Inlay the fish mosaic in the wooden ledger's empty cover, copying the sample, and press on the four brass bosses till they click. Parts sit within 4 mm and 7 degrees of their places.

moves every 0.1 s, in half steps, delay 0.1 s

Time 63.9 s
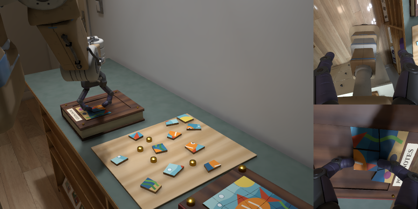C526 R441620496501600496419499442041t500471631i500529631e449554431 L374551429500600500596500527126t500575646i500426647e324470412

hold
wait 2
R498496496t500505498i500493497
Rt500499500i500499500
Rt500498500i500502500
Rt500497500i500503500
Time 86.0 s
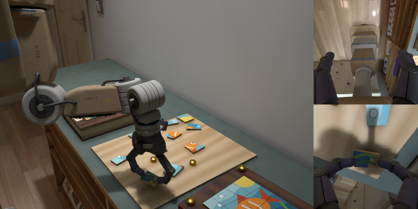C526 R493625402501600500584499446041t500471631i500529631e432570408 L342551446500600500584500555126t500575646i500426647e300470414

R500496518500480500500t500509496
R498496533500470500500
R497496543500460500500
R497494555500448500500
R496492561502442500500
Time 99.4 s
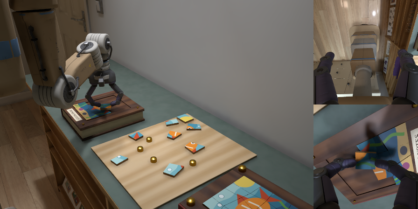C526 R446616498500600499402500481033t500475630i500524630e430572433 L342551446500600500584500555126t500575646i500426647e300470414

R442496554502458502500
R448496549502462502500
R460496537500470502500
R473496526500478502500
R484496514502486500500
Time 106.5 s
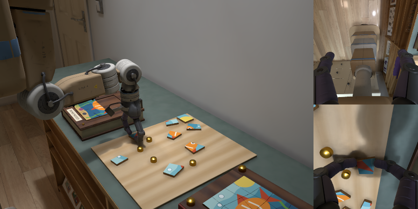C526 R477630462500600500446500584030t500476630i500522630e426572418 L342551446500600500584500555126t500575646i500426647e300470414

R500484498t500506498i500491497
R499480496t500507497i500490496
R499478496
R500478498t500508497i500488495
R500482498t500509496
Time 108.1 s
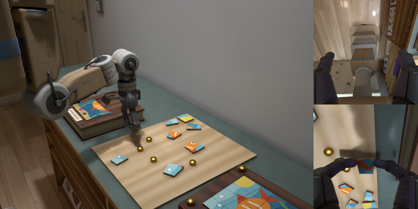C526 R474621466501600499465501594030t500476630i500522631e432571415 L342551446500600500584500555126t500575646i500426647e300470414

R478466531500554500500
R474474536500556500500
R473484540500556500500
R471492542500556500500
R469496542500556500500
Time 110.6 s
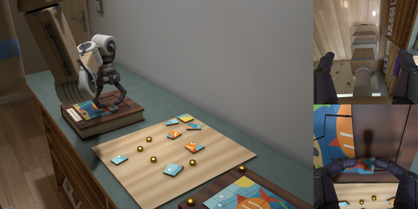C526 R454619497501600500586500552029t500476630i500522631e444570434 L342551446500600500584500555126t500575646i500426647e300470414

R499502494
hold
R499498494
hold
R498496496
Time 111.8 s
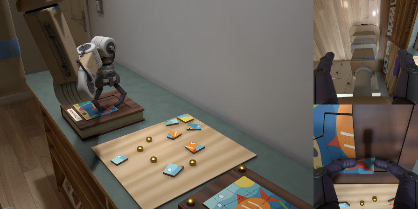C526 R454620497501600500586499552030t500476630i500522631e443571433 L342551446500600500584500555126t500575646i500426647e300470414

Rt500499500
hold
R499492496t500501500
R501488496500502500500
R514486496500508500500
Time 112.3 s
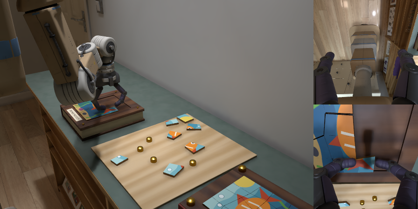C526 R454619496501600500586500551034t500474630i500525631e444570433 L342551446500600500584500555126t500575646i500426647e300470414

R530486498500518500500t500494500i500506500
R550486496502532500500
R566488494502542502500
R586492493500552500500
R596496494500558500500
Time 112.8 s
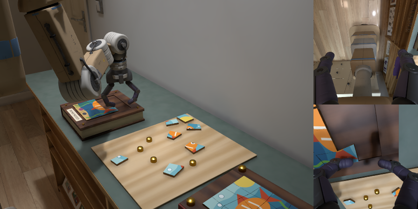C526 R467616496500600500597500526045t500469630i500531631e447570434 L342551446500600500584500555126t500575646i500426647e300470414

R600498493500560500500
R602496493500562498500
R602496493500562498500
R604502493500562498500
R598516493500560498500
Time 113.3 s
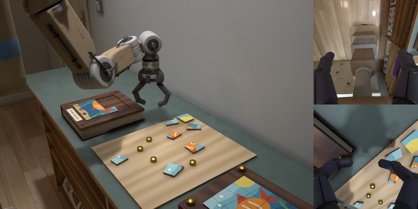C526 R498617495499600500593501463046t500468630i500531631e456564447 L342551446500600500584500555126t500575646i500426647e299470414

R594530492499560496500
R586534491499558496500
R572530493499548496500
R556520495499538496500
R542510497500528498500
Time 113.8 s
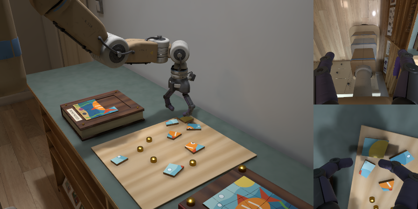C526 R519626493499600500564501423046t500468630i500531631e466551462 L342551446500600500584500555126t500575646i500426647e299470414

R526500497500516498500
R512496498501508496500
hold
hold
R499496496500500500500
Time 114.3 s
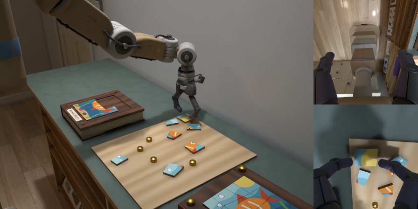C526 R523627494500600500557500418046t500468630i500531631e469547464 L342551446500600500584500555126t500575646i500426647e299470414

hold
hold
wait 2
R498494496
R497494494
R497494494
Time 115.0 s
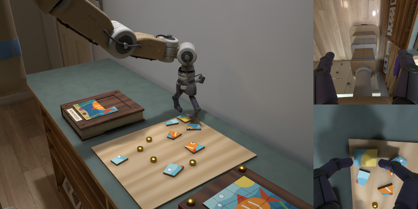C526 R523627494500600500557500418046t500468630i500531631e469547464 L342551446500600500584500555126t500575646i500426647e299470414

hold
hold
R498504496
R498512498498498500500
R498510498
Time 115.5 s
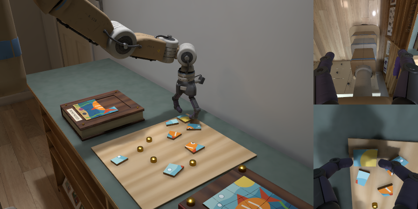C526 R523628493500600500557500418046t500468630i500531631e469547464 L342551446500600500584500555126t500575646i500426647e299470414

R498506496
R498504496
R498502496
hold
hold
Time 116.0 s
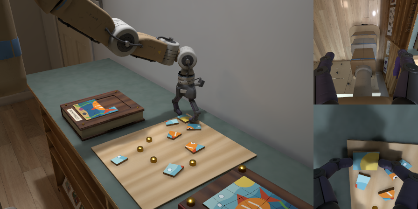C526 R523631494500600499558500418046t500468630i500531631e471545464 L342551446500600500584500555126t500575646i500426647e299470414

Rt500503500i500495500
hold
Rt500504500
Rt500504499i500496498
R498496496t500505498i500494497
R498494496t500506498
R498490496i500494498
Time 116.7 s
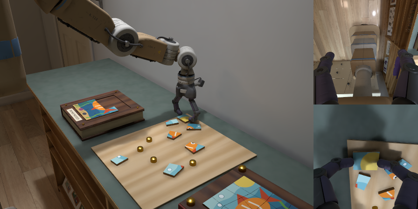C526 R523630494500600499558500418042t500470630i500529631e471545464 L342551446500600500584500555126t500575646i500426647e299470414

R498484496i500493498
R498478496t500506498i500491497
R497476494i500490497
R497476494
R498480496t500507497i500489496
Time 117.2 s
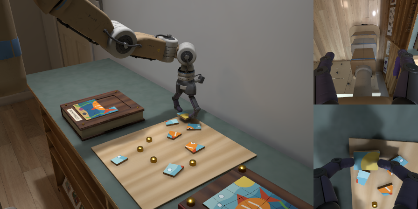C526 R523626493500600499558500418042t500471630i500529631e469547464 L342551446500600500584500555126t500575646i500426647e299470414

R498486498t500508497i500488496
R499490496i500487495
hold
R498496496t500510496i500485494
hold
hold
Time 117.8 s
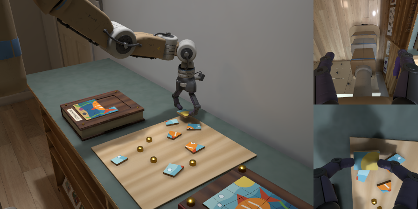C526 R523625494500600499558500418041t500471631i500529631e469547464 L342551446500600500584500555126t500575646i500426647e299470414

R488494498500492500500
R474492499500482500500
R456486500500470498500
R442478501502458500500
R432470503500448502500
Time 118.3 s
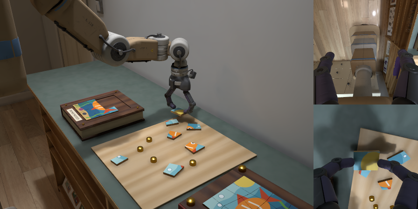C526 R516623494501600499571499430041t500471631i500529631e464553461 L342551446500600500584500555126t500575646i500426647e299470414

R424466506500442500500
R418472507500438502500
R414480505498438502500
R412490505500438502500
R412496505500436502500
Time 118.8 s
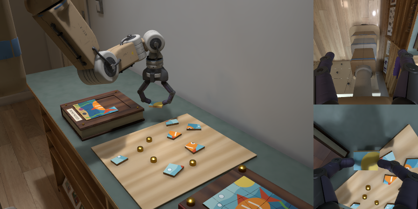C526 R492616497501600500599499485041t500471631i500529631e456565445 L342551446500600500584500555126t500575646i500426647e300470414

R414496507500436502500
R416496507500438502500
R424498506500446502500
R430498505500450502500
R446496503500462502500
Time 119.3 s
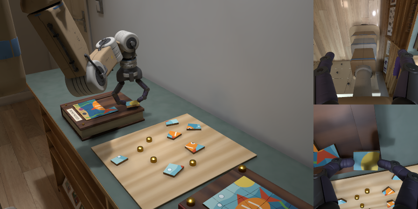C526 R472616499501600500594499535041t500471631i500529631e450568440 L342551446500600500584500555126t500575646i500426647e300470414

R460496501500472502500
R476498501500484502500
R488498500500492502500
hold
hold
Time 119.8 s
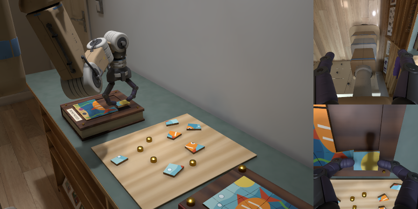C526 R464616500500600500585500553041t500471631i500529631e447569439 L342551446500600500584500555126t500575646i500426647e300470414

hold
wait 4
R502500498506498503500
R504504498513498504500
R501508496
R499508496
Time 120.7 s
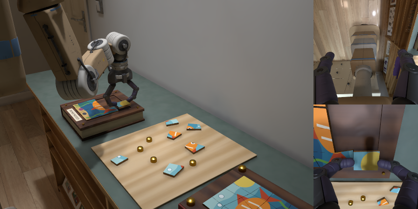C526 R464618501498600505585499553041t500471631i500529631e444570438 L342551446500600500584500555126t500575646i500426647e300470414

R500506498
R500504498
R499502496
hold
hold
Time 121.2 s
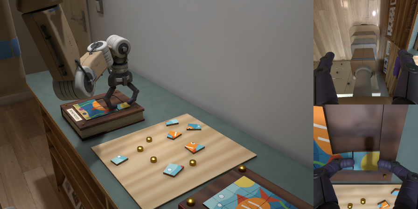C526 R464620500498600505585499553041t500471631i500529631e442570437 L342551446500600500584500555126t500575646i500426647e300470414

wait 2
Rt500505498i500492498
Rt500500501i500499500
Rt500498500i500502500
Rt500497500i500503500
Ri500502500
hold
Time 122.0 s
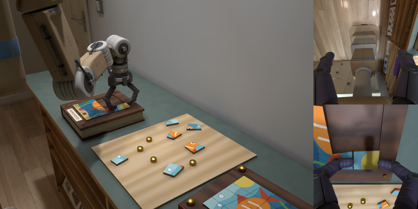C526 R464620500498600505585499553044t500470631i500530631e442570437 L342551446500600500584500555126t500575646i500426647e300470414

R499494496
R499490496
R505486493500504502500
R516486486500512502500
R531486476500524500500i500499499
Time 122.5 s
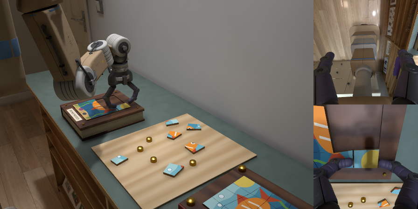C526 R465618500497600505586500551046t500468631i500531631e443570437 L342551446500600500584500555126t500575646i500426647e300470414

R548488466498538500500t500504499i500493498
R563492454496550502500t500501499i500497499
R575494444496558502500t500507497i500491497
R581498441496562501500t500499500i500502501
R581504441496562501500t500499501
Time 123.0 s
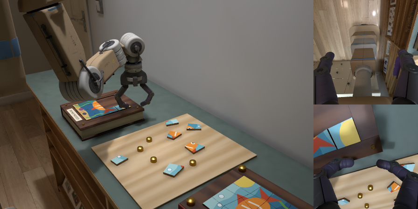C526 R479616490498600505599502516038t500471629i500526629e449569433 L342551446500600500584500555126t500575646i500426647e300470414

R581514441496562501500
R577528444496562499500
R572534448496560499500
R565532453496554499500
R553524461496546499500
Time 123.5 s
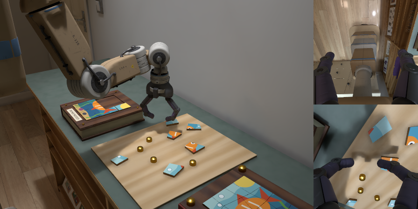C526 R501622475498600503591503458042t500470630i500529631e453568435 L342551446500600500584500555126t500575646i500426647e299470414

R538514469496532497500
R525506477498522496500
R514500486500512498500
R509496493500506498500
hold
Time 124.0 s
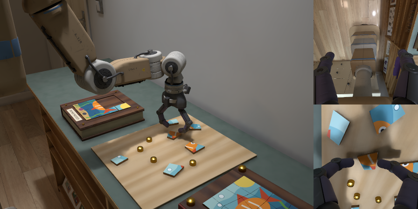C526 R512627467499600501574501433042t500470630i500529631e456566440 L342551446500600500584500555126t500575646i500426647e299470414

hold
hold
R498504498
R496512499498500500500
R498512498
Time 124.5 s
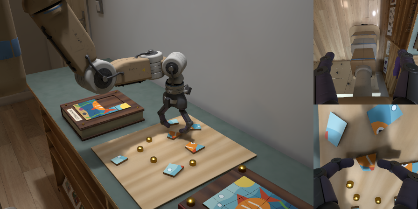C526 R512629467500600500574500433042t500470630i500529631e456566441 L342551446500600500584500555126t500575646i500426647e299470414

R499508496
R499504496
R498502498
hold
hold
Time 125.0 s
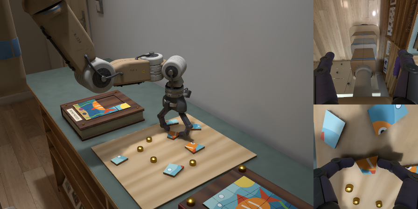C526 R512631467500600499574500433042t500470630i500529631e455565442 L342551446500600500584500555126t500575646i500426647e299470414

Rt500506500i500495500
hold
Ri500495500
Rt500502498i500496498
Ri500495498
R499496496t500503498
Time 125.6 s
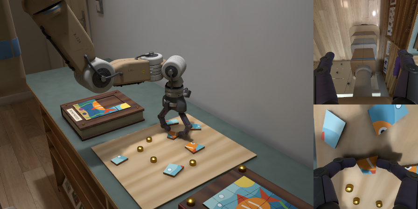C526 R512630467500600499574500433036t500474630i500526630e455566442 L342551446500600500584500555126t500575646i500426647e300470414

R499492496t500504499i500494498
R500484498t500505499i500493498
R500478498
R500476498t500506498i500491497
R500478498
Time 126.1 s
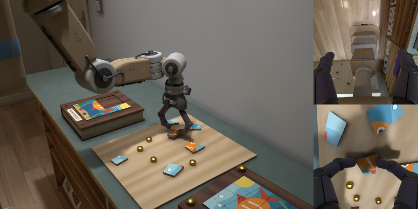C526 R512627467500600499574500433035t500474630i500526631e457566440 L342551446500600500584500555126t500575646i500426647e299470414

R498482498t500507497i500489496
R499486496
Rt500508497i500487495
Rt500509496i500486494
R498496498
Rt500510496i500485494
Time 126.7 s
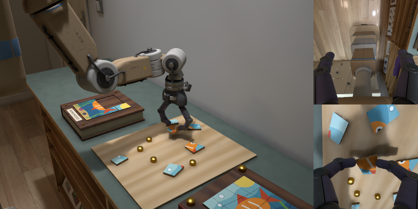C526 R512625467500600499574500433035t500474630i500526631e458565438 L342551446500600500584500555126t500575646i500426647e299470414

hold
R492496501500492500500i500486494
R484496504500482500500t500509496
R473492510502470500500
R464490515502460500500
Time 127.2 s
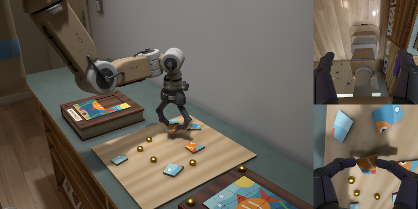C526 R509624469500600499580500440035t500474631i500526631e456567436 L342551446500600500584500555126t500575646i500426647e299470414

R456484520500450500500
R452480520500444502500
R452478520500442502500
R452478522502442500500
R452478522502442500500
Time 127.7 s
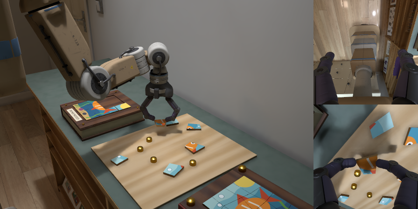C526 R497620475500600499599500487035t500474631i500526631e452569430 L342551446500600500584500555126t500575646i500426647e300470414

R450480523500440502500
R448484523500440502500
R448486523500442502500
R448490523500442502500
R448496523500442502500
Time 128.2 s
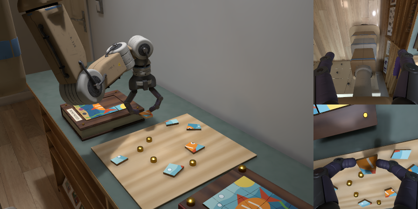C526 R483616482501600499591500542035t500474631i500526631e449570428 L342551446500600500584500555126t500575646i500426647e300470414

R448498523502442502500
R450496523502442500500e489504506
R450496523500442500500
R450498523500442502500
R447498525500442502500
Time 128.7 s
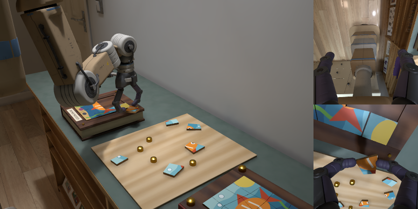C526 R469616489501600499553500585035t500474631i500526631e444571429 L342551446500600500584500555126t500575646i500426647e300470414

R447496523502442500500
R447496523502440500500
R448496523500442502500
R452496520500446502500
R460498517500454500500
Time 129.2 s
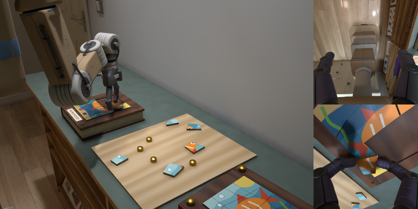C526 R455616496500600500500500600035t500474631i500526631e440571432 L342551446500600500584500555126t500575646i500426647e300470414

R470498514500466500500
R479496509500476502500
R484496504502484502500
R490496501502490500500
R496496499500496500500
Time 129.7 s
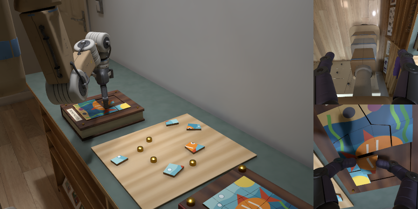C526 R448616500500600500474500597035t500474631i500526631e438571434 L342551446500600500584500555126t500575646i500426647e300470414

hold
hold
R502502498
R502506500500498500500
R500508500
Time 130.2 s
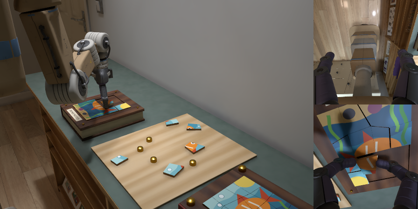C526 R448617500500600500473500596035t500474631i500526631e437571434 L342551446500600500584500555126t500575646i500426647e300470414

R500508498
R500506498
R499504496
hold
R499500494
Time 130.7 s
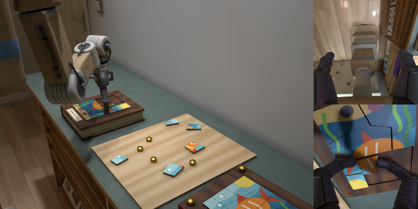C526 R448620500500600500472500596035t500474631i500526631e437572434 L342551446500600500584500555126t500575646i500426647e300470414

hold
R499498494
hold
hold
hold
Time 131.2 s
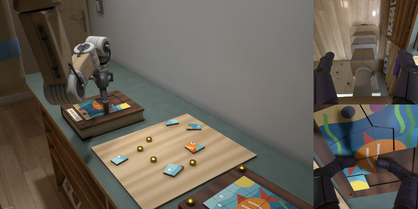C526 R448620499500600500472500596035t500474630i500526631e437572434 L342551446500600500584500555126t500575646i500426647e300470414

Rt500504498i500493498
Rt500499500i500499500
Rt500498500i500502500
hold
Rt500498500
hold
R500494498
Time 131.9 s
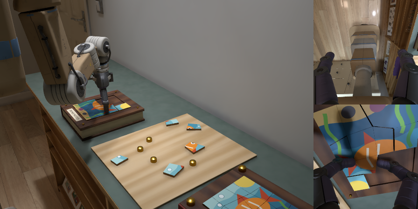C526 R448620499500600500472500596039t500472630i500528631e437572434 L342551446500600500584500555126t500575646i500426647e300470414

R500488498
R505484493
R516484486500498500500
R533486476500494500500t500496500i500503500
R550488463500492500500
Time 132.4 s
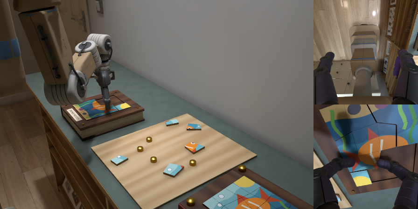C526 R452617497500600500470500596041t500471630i500529631e437572432 L342551446500600500584500555126t500575646i500426647e300470414

R567490453500490500500
R578494446500488500500
R585498443500488500500
R585498443500488498500
R583498443500488498500
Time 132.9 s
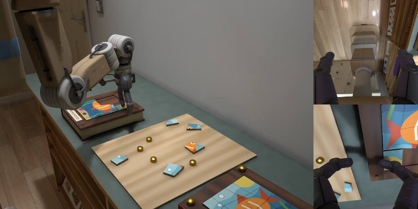C526 R473616483499600501460499592046t500468630i500531631e437572427 L342551446500600500584500555126t500575646i500426647e300470414

R587502440500486498500
R585506443498486498500
R587512440498488498500
R587518442500488498500
R584520445500488498500
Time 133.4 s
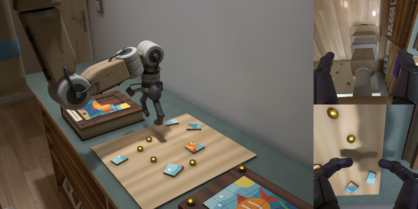C526 R495619468499600500450499587046t500468630i500531631e441572429 L342551446500600500584500555126t500575646i500426647e300470414

R583522443499486496500
R583522443499486496500
R580518447500488498500
R574512452500490498500
R563506458498492496500
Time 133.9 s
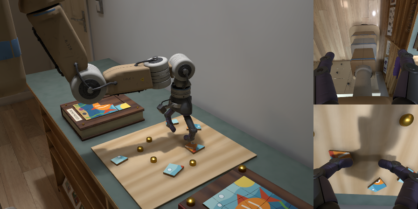C526 R517626454499600501440498580046t500468630i500531631e452569433 L342551446500600500584500555126t500575646i500426647e300470414

R546502468498492496500
R531498478500494498500
R519496488
R509496493
hold
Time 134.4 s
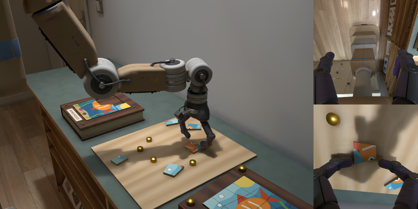C526 R527627448500600500436500577046t500468630i500531631e461565433 L342551446500600500584500555126t500575646i500426647e299470414

hold
hold
R498506498
R496514501
R498514500
R500510498
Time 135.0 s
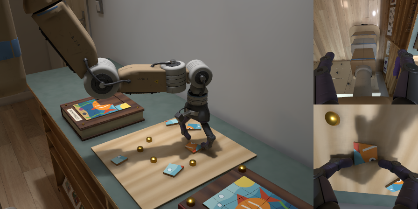C526 R527629448500600500436500577046t500468630i500531631e461565433 L342551446500600500584500555126t500575646i500426647e299470414

R499504496
R499502496
hold
hold
Rt500504500i500495500
